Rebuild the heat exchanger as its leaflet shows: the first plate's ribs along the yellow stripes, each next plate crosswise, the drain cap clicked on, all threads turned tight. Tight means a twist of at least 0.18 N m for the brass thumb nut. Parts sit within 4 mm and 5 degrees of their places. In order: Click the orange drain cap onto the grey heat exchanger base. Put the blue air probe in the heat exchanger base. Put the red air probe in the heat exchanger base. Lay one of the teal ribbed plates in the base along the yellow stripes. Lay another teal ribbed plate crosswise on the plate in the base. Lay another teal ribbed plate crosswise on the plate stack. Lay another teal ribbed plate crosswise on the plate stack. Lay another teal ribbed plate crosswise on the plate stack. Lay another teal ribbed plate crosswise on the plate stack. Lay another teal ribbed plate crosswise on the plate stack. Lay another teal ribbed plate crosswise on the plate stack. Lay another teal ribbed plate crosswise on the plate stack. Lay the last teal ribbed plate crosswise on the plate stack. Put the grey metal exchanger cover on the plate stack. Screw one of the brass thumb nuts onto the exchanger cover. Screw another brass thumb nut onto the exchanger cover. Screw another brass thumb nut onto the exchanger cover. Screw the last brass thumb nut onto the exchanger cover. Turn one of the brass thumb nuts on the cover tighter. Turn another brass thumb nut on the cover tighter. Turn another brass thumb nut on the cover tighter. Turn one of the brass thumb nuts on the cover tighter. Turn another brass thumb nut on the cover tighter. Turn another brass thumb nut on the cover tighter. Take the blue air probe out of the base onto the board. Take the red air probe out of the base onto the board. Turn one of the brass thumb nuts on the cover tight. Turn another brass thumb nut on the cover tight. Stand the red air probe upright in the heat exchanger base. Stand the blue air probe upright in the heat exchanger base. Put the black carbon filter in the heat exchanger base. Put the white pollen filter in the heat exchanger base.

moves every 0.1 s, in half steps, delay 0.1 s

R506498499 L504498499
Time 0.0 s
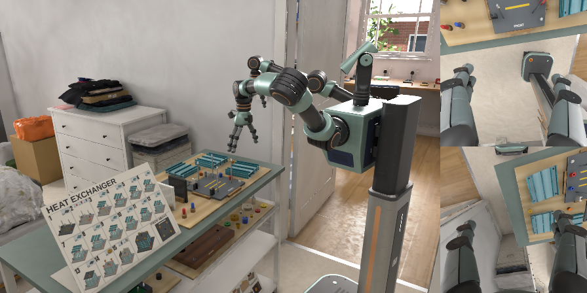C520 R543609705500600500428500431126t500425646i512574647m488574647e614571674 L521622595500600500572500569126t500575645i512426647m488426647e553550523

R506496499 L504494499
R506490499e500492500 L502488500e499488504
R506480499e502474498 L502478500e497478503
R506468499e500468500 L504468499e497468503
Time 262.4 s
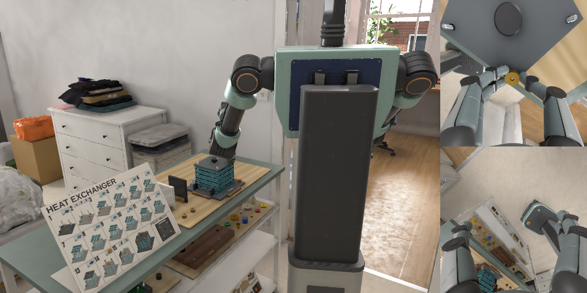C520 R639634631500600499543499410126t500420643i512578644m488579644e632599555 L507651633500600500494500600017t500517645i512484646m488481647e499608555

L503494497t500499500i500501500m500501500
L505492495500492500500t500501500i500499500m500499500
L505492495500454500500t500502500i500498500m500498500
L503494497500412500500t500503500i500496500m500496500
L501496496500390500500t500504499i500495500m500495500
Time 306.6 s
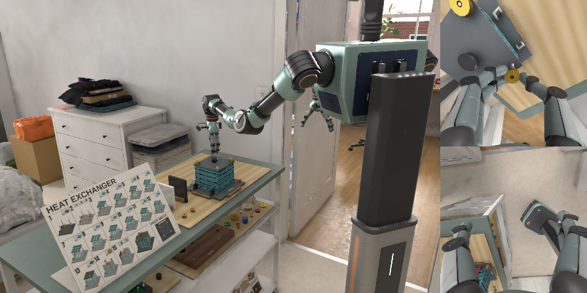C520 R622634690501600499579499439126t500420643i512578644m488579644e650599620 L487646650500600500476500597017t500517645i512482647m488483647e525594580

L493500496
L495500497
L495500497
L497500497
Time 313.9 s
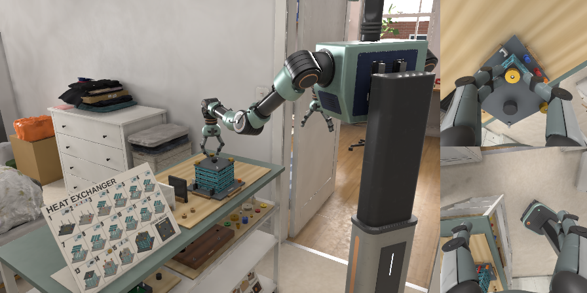C520 R622634690501600499579499439126t500420643i512578644m488579644e650599620 L485650649499600500596501528032t500525645i512476647m488476647e525594579

L502498498502390500500
L500498498502386500500
L500496498500390500500
L500498498500390500500
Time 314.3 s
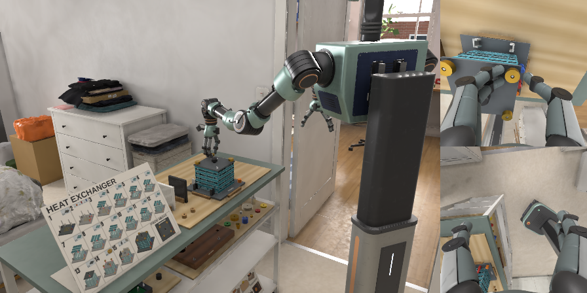C520 R622634690501600499579499439126t500420643i512578644m488579644e650599620 L485651649499600500542500591032t500525645i512476647m488476647e525594579

L502500498500396500500
L502500498500436500500
hold
L502496498502496500500
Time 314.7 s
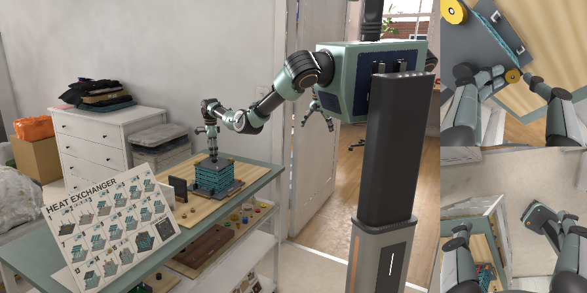C520 R622634690501600499579499439126t500420643i512578644m488579644e650599620 L485651649500600500475500597032t500525645i512476647m488476647e525593580

hold
hold
Lt500496500i500504500m500505500
Lt500490500i500510500
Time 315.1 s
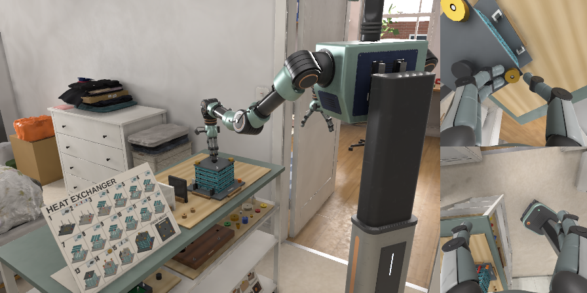C520 R622634690501600499579499439126t500420643i512578644m488579644e650599620 L485651649500600501473499596031t500525645i512476647m488476647e525594579

L503498497t500493500i500505500m500505500
Lt500495500i500506500m500506500
Lt500501500i500500499m500505500
Lt500497499i500503499m500502499
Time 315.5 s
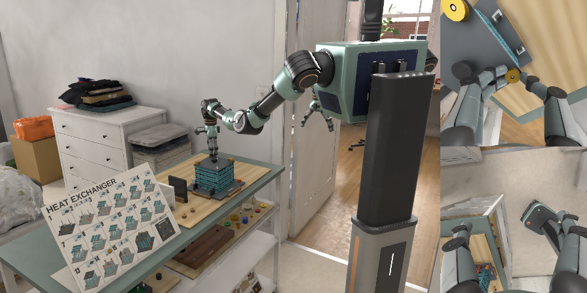C520 R622634690501600499579499439126t500420643i512578644m488579644e650599620 L485651649500600501474499596019t500518646i512482647m488483647e525594579

Lt500491497i500507498m500504498
Lt500488495i500509497m500506497
Lt500489496
Lt500489496i500509497m500506498
L505496497500508500500
L505496497500546500500
L505496497500588500500
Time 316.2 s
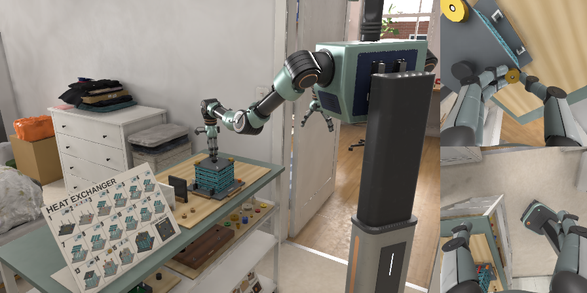C520 R622634690501600499579499439126t500420643i512578644m488579644e650599620 L485651649500600500476499597016t500517645i512483646m488484646e525594579

L505496497500610500500t500488496i500509497m500507498
L505496497500610500500t500490496i500508497m500506498
L505496497500612500500
L505496497500610500500
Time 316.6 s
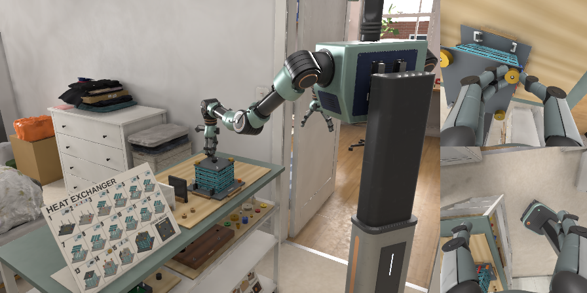C520 R622634690501600499579499439126t500420643i512578644m488579644e650599620 L485651649500600500547500588015t500516645i512483646m488484646e525594579

L505496497500610500500
L503496497500612500500
L503496497500610500500
L503496497502610500500
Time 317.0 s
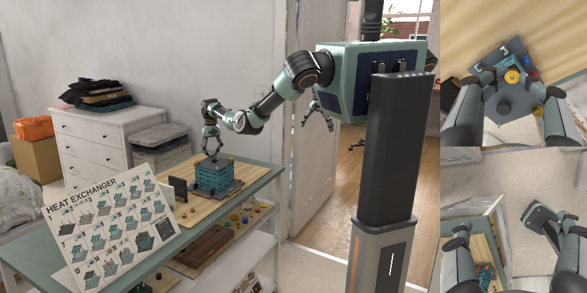C520 R622634690501600499579499439126t500420643i512578644m488579644e650599620 L485651649500600500597500524015t500516645i512483646m488484646e525594579

L503498497502612500500
L503498497500612500500
L503496497500614500500
L502496498500612500500
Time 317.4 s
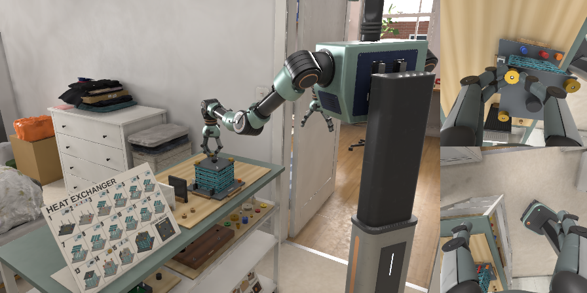C520 R622634690501600499579499439126t500420643i512578644m488579644e650599620 L485651648500600500583500445015t500516645i512483646m488484646e525594579

L502498498500610500500
L502496498500610500500t500489496m500507498
L502496498500610500500t500488495i500510497m500508497
L502498498500612500500t500486495i500511497m500509497
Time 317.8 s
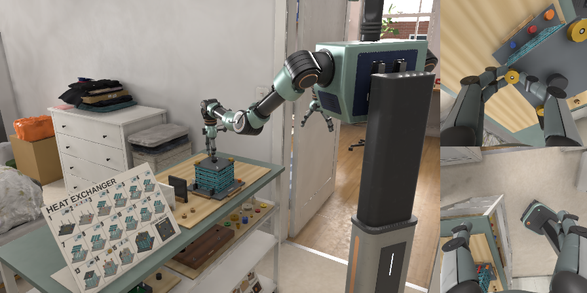C520 R622634690501600499579499439126t500420643i512578644m488579644e650599620 L485651648500600500515500401015t500516645i512484646m488484646e525594579

L502496498500610500500t500486494i500511496m500510496
L502496498500612500500
L504498501500612500500
L504496501500612500500
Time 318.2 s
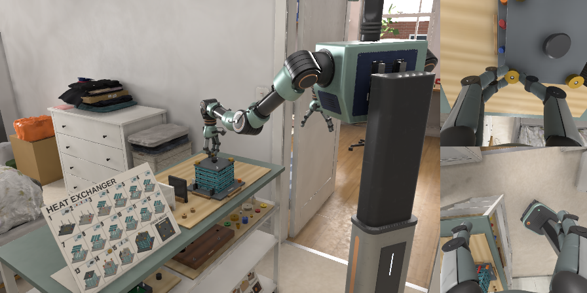C520 R622634690501600499579499439126t500420643i512578644m488579644e650599620 L484651648500600500437500422015t500516645i512484646m488484646e525594579

L504496499500612500500t500487495i500509497m500508498
L504496499502612500500t500485494i500510497m500509497
L504496499502612500500
L506498499500612500500
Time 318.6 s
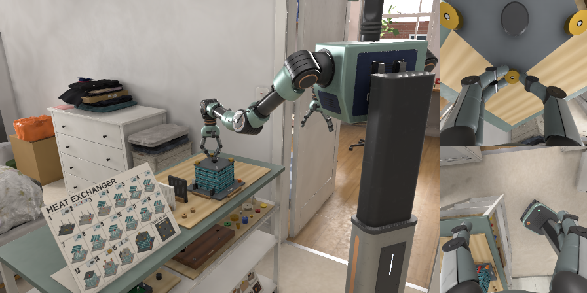C520 R622634690501600499579499439126t500420643i512578644m488579644e650599620 L484651649500600500400500494015t500516645i512484646m488485646e525594579

L506498499500610502500t500486494
L506498499500602502500
L506498499500564500500
hold
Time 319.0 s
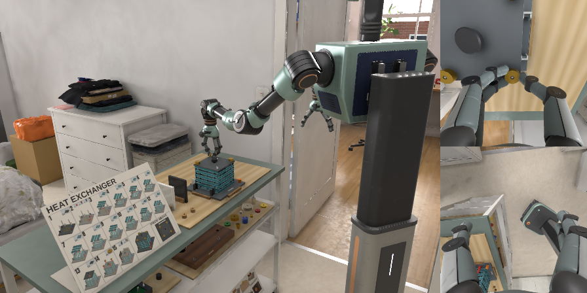C520 R622634690501600499579499439126t500420643i512578644m488579644e650599620 L484651649499600500427499568015t500516645i512484646m488485646e525594579

L505496497500504500500
hold
Lt500490496i500508497m500506498
Lt500496499i500503499m500502499
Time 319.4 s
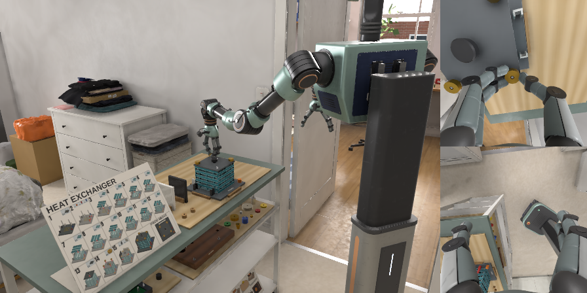C520 R622634690501600499579499439126t500420643i512578644m488579644e650599620 L484651649500600500435500576015t500517645i512484647m488485646e525594579

Lt500501500i500499500m500499500
Lt500502500i500498500m500498500
Lt500503500i500497500m500497500
Lt500503500i500495500m500496500
L502498498t500508500i500492500m500493501
Lt500506500i500494500m500493501
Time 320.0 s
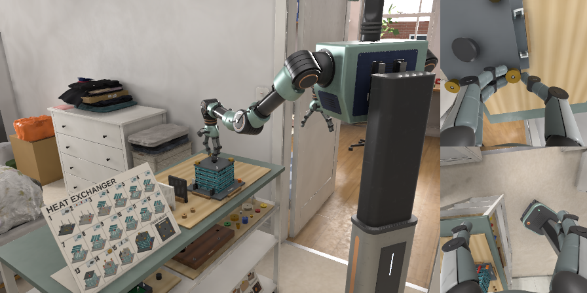C520 R622634690501600499579499439126t500420643i512578644m488579644e650599620 L485651649500600500435500576022t500520646i512481647m488482646e525594579

Lm500495500
hold
L502494498
L502486498
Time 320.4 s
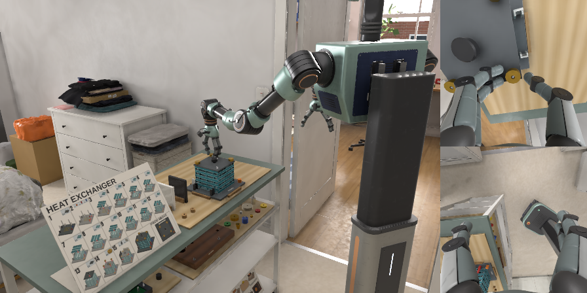C520 R622634690501600499579499439126t500420643i512578644m488579644e650599620 L485651649500600500435500576034t500526646i512475647m488475646e525594579

L501472494500496500500
L491456475500476500500
L477450456500452500500
L466468439500432500500
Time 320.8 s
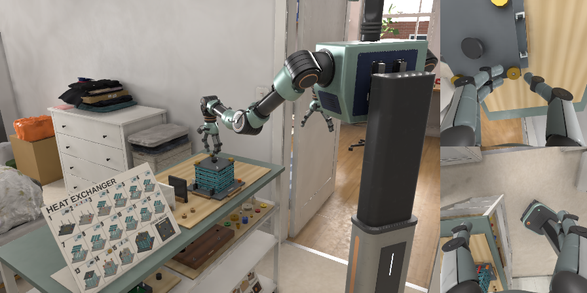C520 R622634691501600499579499439126t500420643i512578644m488579644e650599620 L484646647499600500429500571034t500526646i512475647m488475646e523594577

L462488430500420500500
L463500428500416500500
L462502430500412500500
L463504435500412500500
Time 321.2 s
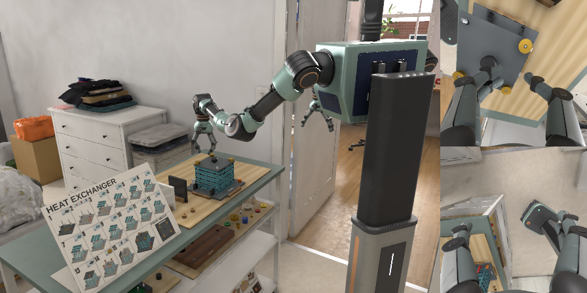C520 R622634690501600499579499439126t500420643i512578644m488579644e650599620 L476642633499600500402499522034t500526646i512475647m488475646e516595565

L465504435500414500500
L467504437500414500500
L467504437500412500500
L465502437500412500500
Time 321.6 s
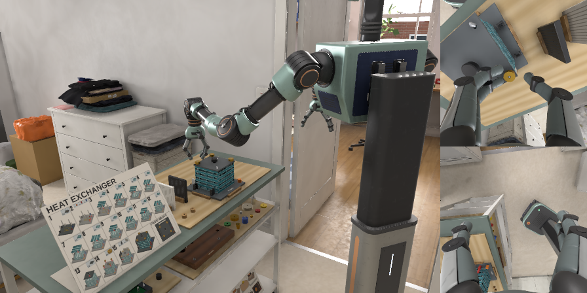C520 R622634690501600499579499439126t500420643i512578644m488579644e650599620 L467644619499600499409499458034t500526646i512475647m488475646e509594552

L467502437500414500500
L469502438502414500500
L467502435502412500500
L467502437500414500500
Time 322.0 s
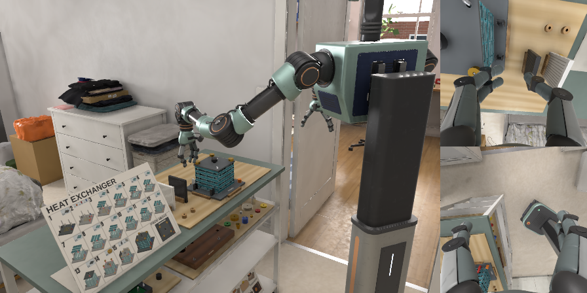C520 R622634690501600499579499439126t500420643i512578644m488579644e650599620 L459645606500600500454500411034t500526646i512475647m488475646e503589539

L467504437500414500500
L467504437500412500500
L465504435500412500500
L466502433500414500500
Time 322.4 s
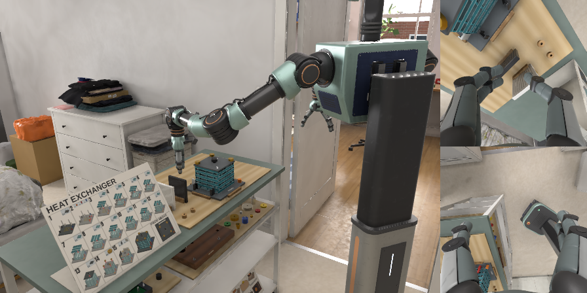C520 R622634690501600499579499439126t500420643i512578644m488579644e650599620 L451646593500600500518500402034t500526646i512475647m488475646e498582528

L464504431500414500500
L462512430500412500500
L465522435500416502500
L476536452500432502500
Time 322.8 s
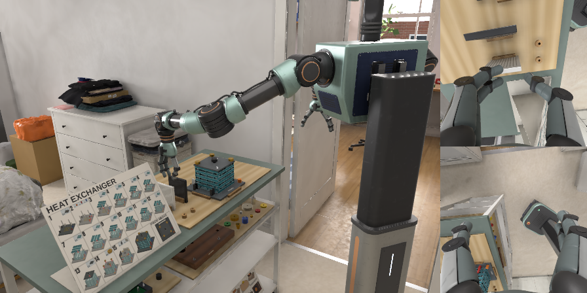C520 R622634690501600499579499439126t500420643i512578644m488579644e650599620 L443649578500600500574500433034t500526646i512475647m488475646e495573520

L488546471500452500500
L499532487500476500500
hold
L503496497500498502500
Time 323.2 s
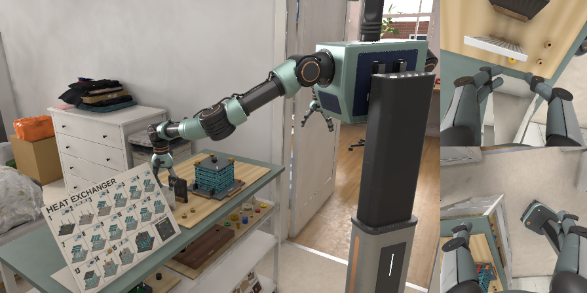C520 R622634690501600499579499439126t500420643i512578644m488579644e650599620 L439657571501600500594499465034t500526646i512475647m488475646e497576521

hold
hold
L502522498
L502546498
